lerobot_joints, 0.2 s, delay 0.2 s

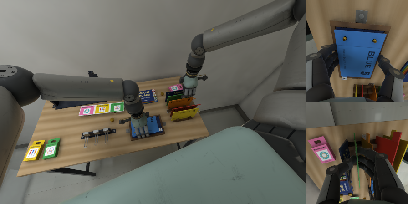R joints -51 132 23 110 -51 16 -29, 460 -378 100, -8 2 -100, -98 18 8, 0, tips 0 -8 143, 23 8 146, 0 8 146, -23 8 146. L joints 91 1 -112 102 -64 -4 0, 389 -69 32, -2 -7 -100, 98 -18 -1, 98, tips 0 61 145, 23 -54 147, 0 -55 147, -23 -55 147. Torso joints 760. Base. Head -22 55. Camera 122 -29 655, 53 -21 -82, -37 -93 0
{"right_j1.pos": -51.0, "right_j2.pos": 131.7, "right_j3.pos": 22.9, "right_j4.pos": 109.5, "right_j5.pos": -50.9, "right_j6.pos": 16.5, "right_j7.pos": -29.4, "right_grip.pos": 0, "right_thumb_x.pos": 0.0, "right_thumb_y.pos": -8.5, "right_thumb_z.pos": 143.0, "right_index_x.pos": 23.0, "right_index_y.pos": 8.1, "right_index_z.pos": 145.8, "right_middle_x.pos": 0.0, "right_middle_y.pos": 8.1, "right_middle_z.pos": 145.7, "right_ring_x.pos": -23.0, "right_ring_y.pos": 8.1, "right_ring_z.pos": 145.8, "left_j1.pos": 90.6, "left_j2.pos": 1.5, "left_j3.pos": -111.7, "left_j4.pos": 102.4, "left_j5.pos": -64.4, "left_j6.pos": -3.7, "left_j7.pos": -0.3, "left_grip.pos": 78, "left_thumb_x.pos": 0.0, "left_thumb_y.pos": 60.9, "left_thumb_z.pos": 145.1, "left_index_x.pos": 23.0, "left_index_y.pos": -54.4, "left_index_z.pos": 146.8, "left_middle_x.pos": 0.0, "left_middle_y.pos": -55.1, "left_middle_z.pos": 146.7, "left_ring_x.pos": -23.0, "left_ring_y.pos": -55.1, "left_ring_z.pos": 146.8, "t1.pos": 759.9, "forward.pos": 0.0, "left.pos": 0.0, "turn_left.pos": 0.0, "pan.pos": -21.7, "tilt.pos": 55.1}

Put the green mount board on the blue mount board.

{"right_j1.pos": -45.7, "right_j2.pos": 131.4, "right_j3.pos": 22.5, "right_j4.pos": 111.4, "right_j5.pos": -53.8, "right_j6.pos": 19.1, "right_j7.pos": -29.3, "right_grip.pos": 0, "right_thumb_x.pos": 0.0, "right_thumb_y.pos": -1.1, "right_thumb_z.pos": 139.1, "right_index_x.pos": 23.0, "right_index_y.pos": 2.9, "right_index_z.pos": 143.9, "right_middle_x.pos": 0.0, "right_middle_y.pos": 3.0, "right_middle_z.pos": 143.8, "right_ring_x.pos": -23.0, "right_ring_y.pos": 3.0, "right_ring_z.pos": 144.4, "left_j1.pos": 91.2, "left_j2.pos": 1.7, "left_j3.pos": -111.1, "left_j4.pos": 103.2, "left_j5.pos": -64.8, "left_j6.pos": -3.4, "left_j7.pos": 0.2, "left_grip.pos": 84, "left_thumb_x.pos": 0.0, "left_thumb_y.pos": 66.1, "left_thumb_z.pos": 145.1, "left_index_x.pos": 23.0, "left_index_y.pos": -61.0, "left_index_z.pos": 146.3, "left_middle_x.pos": 0.0, "left_middle_y.pos": -60.6, "left_middle_z.pos": 146.2, "left_ring_x.pos": -23.0, "left_ring_y.pos": -60.7, "left_ring_z.pos": 146.3, "t1.pos": 759.9, "forward.pos": -0.1, "left.pos": 0.0, "turn_left.pos": 0.0, "pan.pos": -21.7, "tilt.pos": 55.1}
